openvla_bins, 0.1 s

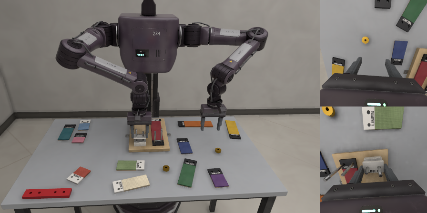R -100 140 1105, -3 88 47, -100 1 -8, 57. L 246 104 1107, -3 89 46, -100 1 -8, 70. Base. Camera 1553, 3 -88 -47

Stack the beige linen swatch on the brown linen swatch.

128 130 129 128 128 128 110 128 128 128 128 128 128 163 128 128 128
